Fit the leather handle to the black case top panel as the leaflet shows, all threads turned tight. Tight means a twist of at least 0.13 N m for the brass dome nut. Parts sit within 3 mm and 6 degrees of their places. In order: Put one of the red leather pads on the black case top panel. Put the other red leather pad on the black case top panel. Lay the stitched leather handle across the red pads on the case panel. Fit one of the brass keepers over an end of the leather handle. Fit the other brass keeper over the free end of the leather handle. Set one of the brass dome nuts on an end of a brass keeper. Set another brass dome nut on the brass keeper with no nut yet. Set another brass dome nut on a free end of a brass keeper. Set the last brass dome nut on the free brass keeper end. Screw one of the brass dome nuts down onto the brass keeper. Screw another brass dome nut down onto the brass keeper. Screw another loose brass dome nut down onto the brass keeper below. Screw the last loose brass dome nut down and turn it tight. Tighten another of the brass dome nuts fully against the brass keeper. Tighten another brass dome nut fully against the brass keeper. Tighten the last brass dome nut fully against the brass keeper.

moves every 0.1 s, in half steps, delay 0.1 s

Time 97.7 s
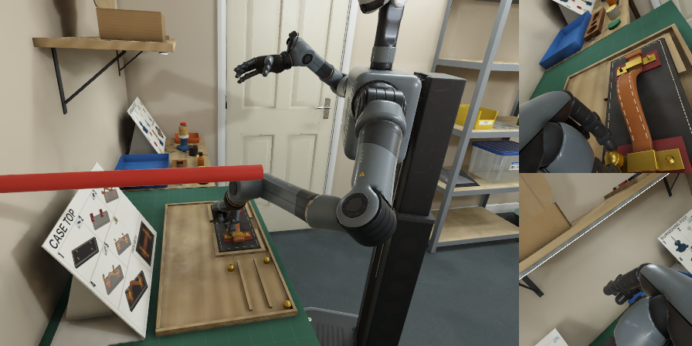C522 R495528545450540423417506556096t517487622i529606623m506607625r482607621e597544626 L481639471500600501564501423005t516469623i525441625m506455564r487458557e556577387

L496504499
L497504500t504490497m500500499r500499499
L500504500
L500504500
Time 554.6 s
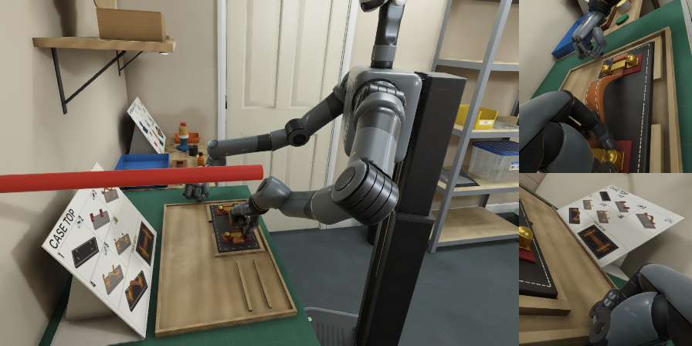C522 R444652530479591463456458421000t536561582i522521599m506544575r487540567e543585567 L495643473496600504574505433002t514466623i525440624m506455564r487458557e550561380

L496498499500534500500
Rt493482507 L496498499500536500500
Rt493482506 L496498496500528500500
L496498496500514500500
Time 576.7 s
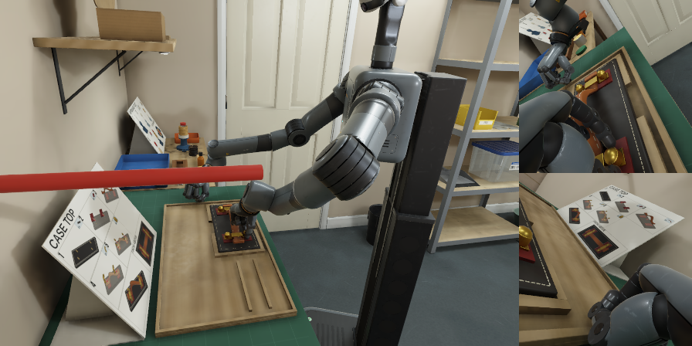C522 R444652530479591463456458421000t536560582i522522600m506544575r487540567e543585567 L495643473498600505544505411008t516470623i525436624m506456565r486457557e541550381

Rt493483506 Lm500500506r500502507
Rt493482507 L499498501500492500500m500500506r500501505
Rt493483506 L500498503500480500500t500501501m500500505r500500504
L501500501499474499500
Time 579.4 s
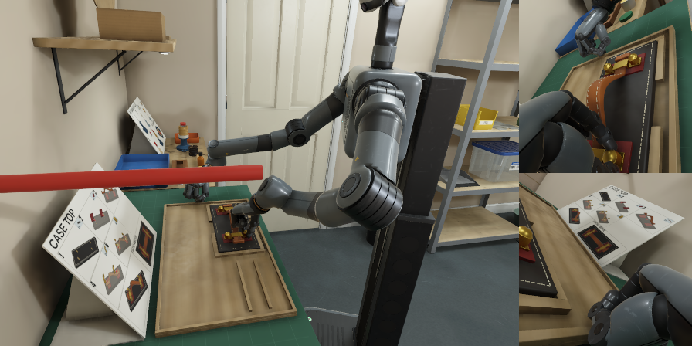C522 R444652530479591463456458421000t536559582i522522601m506544575r487540567e543585567 L496643473496600503578505438003t515467623i525441625m506456567r487460559e553564381

L497500497500516500500t506469487m500500497r500499498
L496500496500526500500
Ri505559522 L494500495500518500500
Lt508470487m500499499r500499499
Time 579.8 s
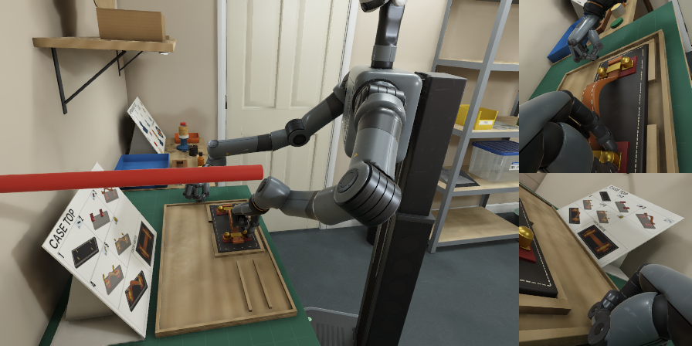C522 R444652530479591463456458421000t536559582i522523601m506544575r487540567e543585567 L496643474497600504570505429002t514466623i525442625m506456564r487458557e551561380

hold
hold
Ri505559521 L493500496499516501500
L493500496499528501500
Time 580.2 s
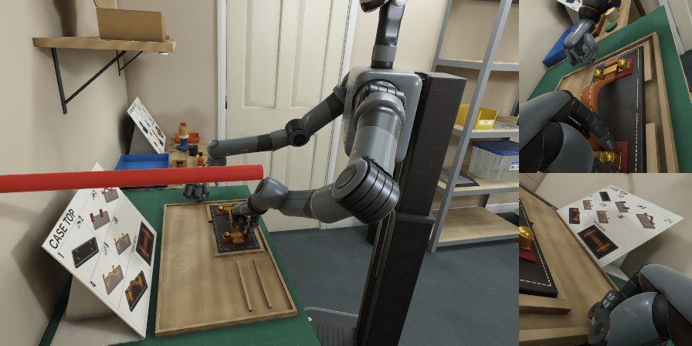C522 R444652530479591463456458421000t536559582i522523601m506544575r487540567e543585567 L496643474497600504566505425002t515467623i525442625m506455563r486457556e550559380

L493500496500520500500
hold
hold
L494500497500516500500
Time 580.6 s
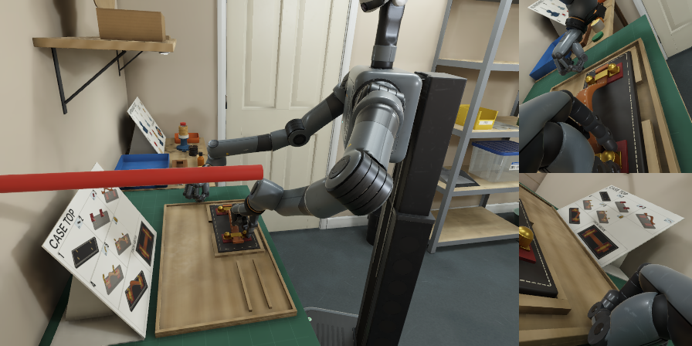C522 R444652530479591463456458421000t536559582i522523601m506544575r487540567e543585567 L496643474497600504560505420003t516467623i525441625m506455563r486457556e547557380

L494500497500528500500
L493500496500520500500
hold
hold
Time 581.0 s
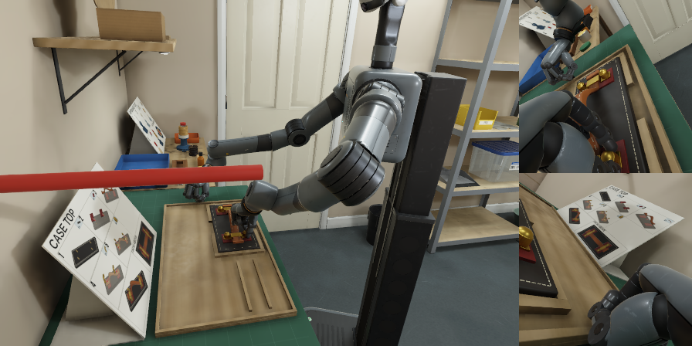C522 R444652530479591463456458421000t536560582i522523601m506544575r487540567e543585567 L496643474498600505549505413001t517466623i524443624m506455563r486457556e543552381

Rt492482507
Rt493483506 Lt505477491i498520490
Rt492482507 Lt502492498i500507498
Rt493483506 Lt500501500i500499500
Lt500501500i500499500
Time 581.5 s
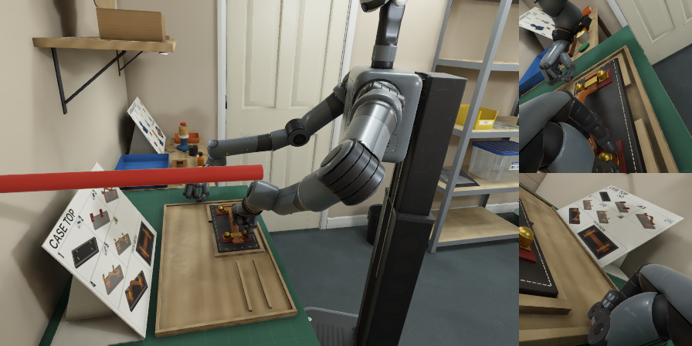C522 R444652530479591463456458421000t536559582i522523601m506544575r487540567e543585567 L496643474498600505548505413002t516467623i524443625m506455563r486457556e543552381

Lt500501499i500499499
Rt492482507 Lt500501499i500499499
Rt493483506 Lt499503499i500498499
hold
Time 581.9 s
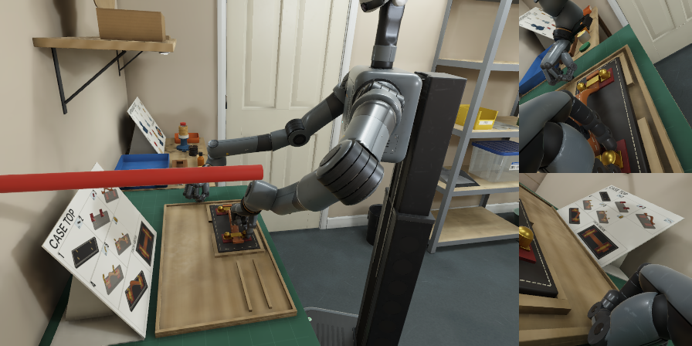C522 R444652530479591463456458421000t536559582i522523601m506544575r487540567e543585567 L495643474498600505548505413007t516470623i525439624m506455563r486457556e543552381

Lt500502500
Ri505560522
Lt500500501
Lt500499500
Lt500499500i500501500
L499500499
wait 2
L499500501500488500500i500502500
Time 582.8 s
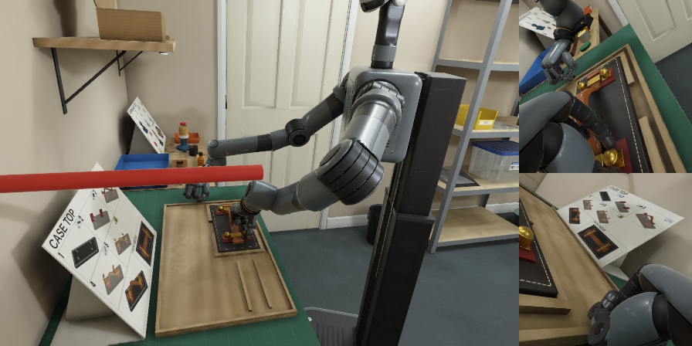C522 R444652530479591463456458421000t536559582i522523601m506544575r487540567e543585567 L495643473498600504549505413009t516472623i525437624m506455563r486457556e543552381

L499500501500474500500
L499500499500468500500i500501500e530532497
L499500499500468500500
L500502500499470501500
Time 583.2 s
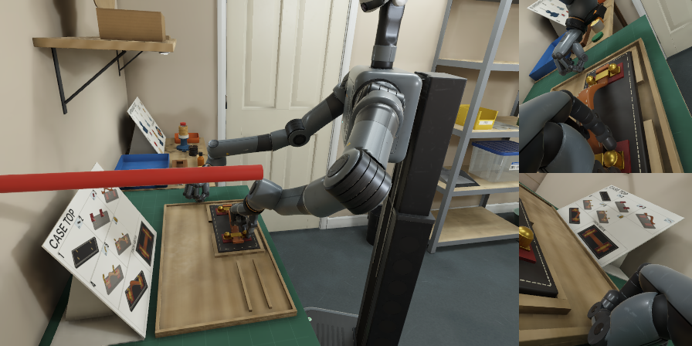C522 R444652530479591463456458421000t536559582i522523601m506544575r487540567e543585567 L495642473497600504564505423009t516472623i525438624m506455563r486457556e549558380

L500504500499472501500
L499502499501482501500
hold
L499502499
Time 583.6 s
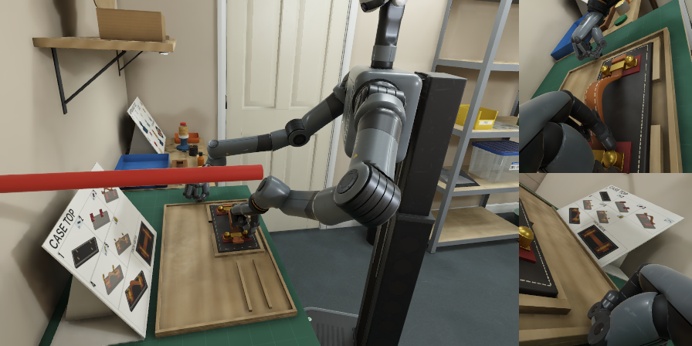C522 R444652530479591463456458421000t536559582i522523601m506544575r487540567e543585567 L495643473496600503576506435009t516472623i525438624m506455563r486457556e553563381

hold
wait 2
Lt501497501i500498501m500501511r500502510
hold
Lt501496500i500499500
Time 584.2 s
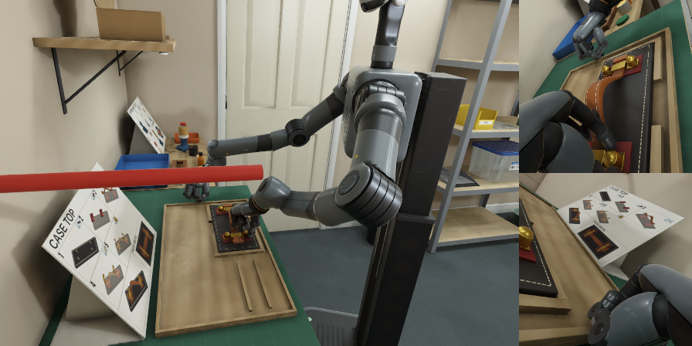C522 R444652530479591463456458421000t536559582i522523601m506544575r487540567e543585567 L495643473496600503576506435008t516471624i525437625m506456569r487459562e553563381

L497500497t501495499i500506499m500500503
Lt502484495i499517494m500500499r500500499
Lt503474490i498525489m500500497r500500497
Li498524489
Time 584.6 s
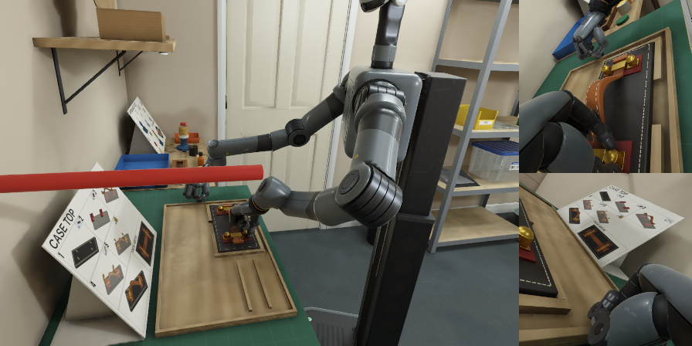C522 R444652530479591463456458421000t536559582i522523601m506544575r487540567e543585567 L495643473496600504576506435003t516468623i525440624m506456573r487459565e553563380

Lt504474489i498525488m500500497r500500497
L499500499t505472488i498527486m500500497r500500497
Lt505471488i498528486m500500497
Lt505472488m500500497r500500497
Lm500500497
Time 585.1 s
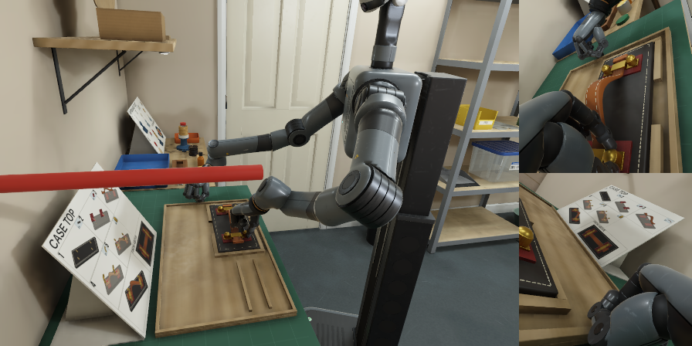C522 R444652530479591463456458421000t536559582i522523601m506544575r487540567e543585567 L495643473496600504576506435003t515467623i525440624m506456569r487459561e553563380

Lm500500497r500499497
hold
Lm500500497r500499498
hold
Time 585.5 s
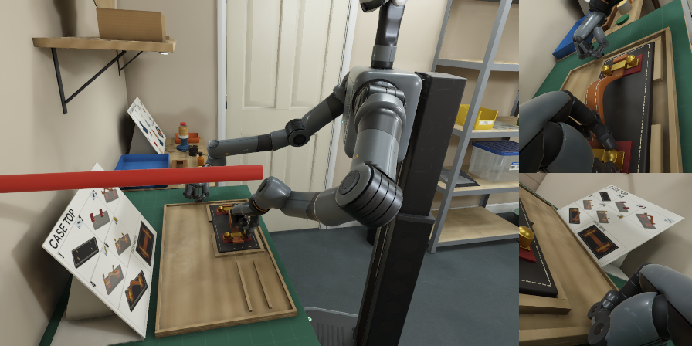C522 R444652530479591463456458421000t536559582i522523601m506544575r487540567e543585567 L495643473496600503576506435003t515467623i525440624m506456565r487458558e553563380

hold
L496500499499510499500
L496500499499518499500
L496500499500514500500
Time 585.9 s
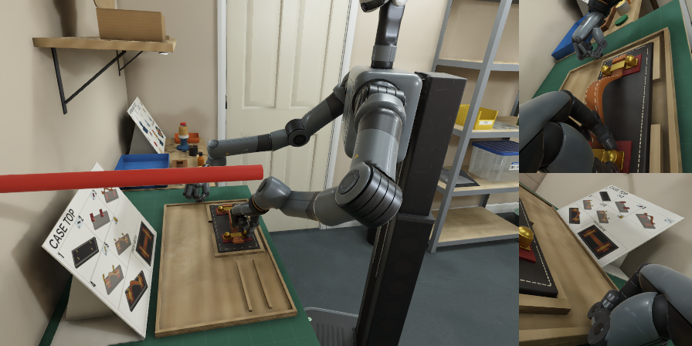C522 R444652530479591463456458421000t536559582i522523602m506544575r487540567e543585567 L495643473496600503573505432003t515467623i525440624m506456563r487458557e551561380

L497500497
hold
hold
L497500497500510500500
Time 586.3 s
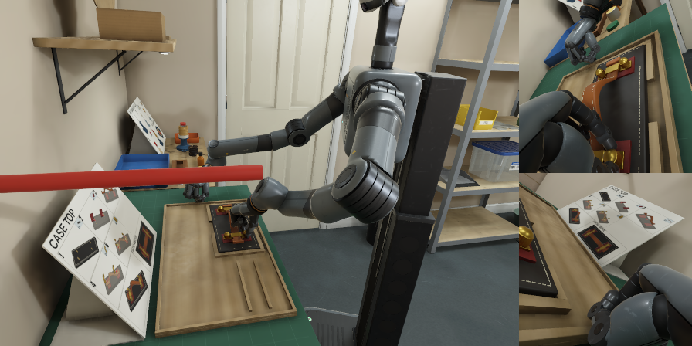C522 R444652530479591463456458421000t536559582i522523602m506544575r487540567e543585567 L495643473496600503570505429003t515467623i525440624m506456563r487458557e551560380

L494500497500518500500t506471488m500499500r500499500
L494500497500514500500
hold
hold
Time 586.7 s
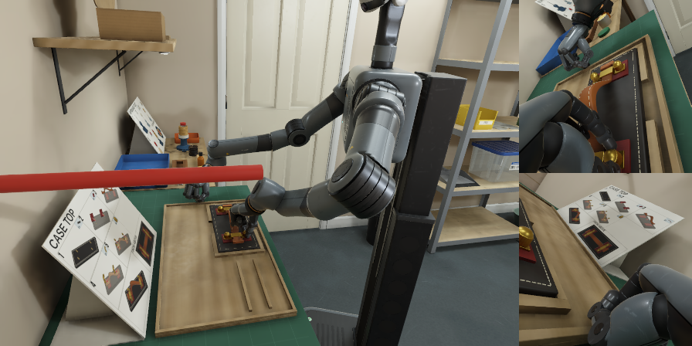C522 R444652530479591463456458421000t536559582i522523602m506544575r487540567e543585567 L495643473496600504564505423003t517467623i525440624m506455563r486457557e548558380

L496500496500510500500
L494500497500518500500
L494500497500512500500
L493500496500504500500
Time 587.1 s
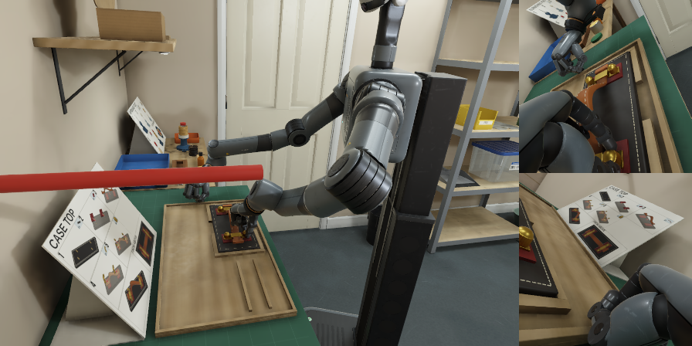C522 R444652530479591463456458421000t536559582i522523602m506544575r487540567e543585567 L495643473497600504557505418003t517467623i525440624m506455563r486457557e546555380

hold
hold
L494502497500516500500
L494502497500528500500
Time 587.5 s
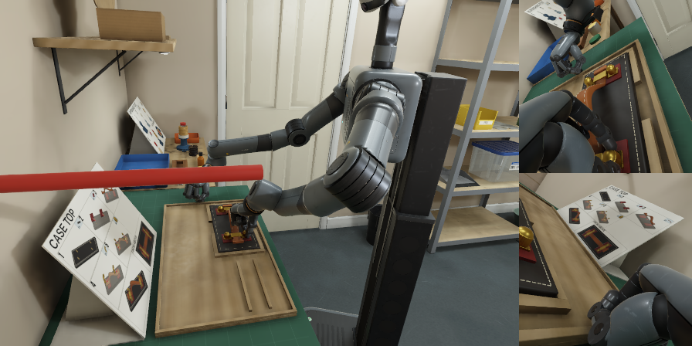C522 R444652530479591463456458421000t536559582i522523602m506544575r487540567e543585567 L496643473497600504553505415003t517467623i525441624m506455563r486457557e545554380

L493500496500520500500
Rt492483507
Rt492483506
hold
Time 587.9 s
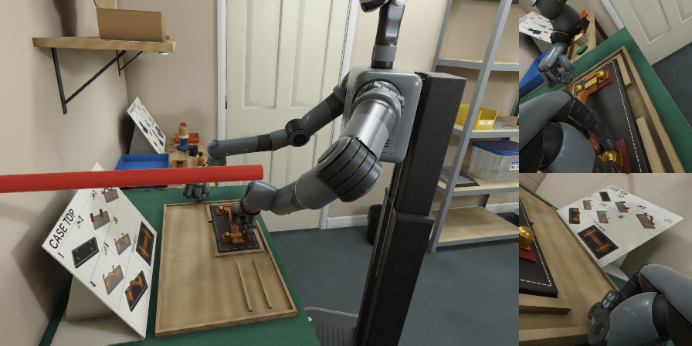C522 R444652530479591463456458421000t536559582i522523602m506544575r487540567e543585567 L496643473497600505545505411003t518467623i525441624m506455563r486457557e542551381

L493502496500502500500
L493502496500510500500
L493500496500516500500
L491500497500512500500
hold
